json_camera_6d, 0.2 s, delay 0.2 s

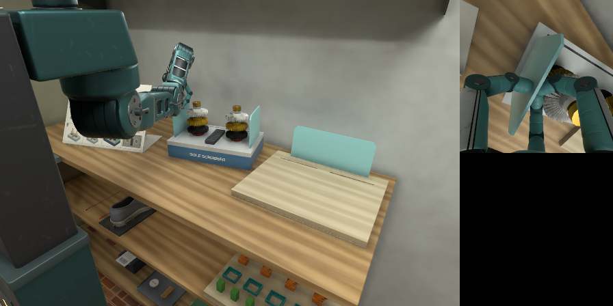R -203 -199 1213, 15 75 64, 93 10 -34, 1, tips 0 -13 136, 6 3 136, -6 3 136. Base. Camera 1366, 0 -89 -45
{"arm": {"position": [-0.203, -0.199, 1.213], "rotation": [0.324, -0.653, 0.684, 0.933, 0.103, -0.345], "gripper": 0.001, "thumb": [0.000, -0.013, 0.136], "index": [0.006, 0.003, 0.136], "middle": [-0.006, 0.003, 0.136]}, "base": [0.000, 0.000, 0.000]}

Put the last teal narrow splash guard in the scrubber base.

{"arm": {"position": [-0.203, -0.194, 1.219], "rotation": [0.325, -0.654, 0.683, 0.933, 0.103, -0.344], "gripper": 0.000, "thumb": [0.000, -0.013, 0.135], "index": [0.005, 0.002, 0.135], "middle": [-0.005, 0.002, 0.135]}, "base": [0.000, 0.000, 0.000]}
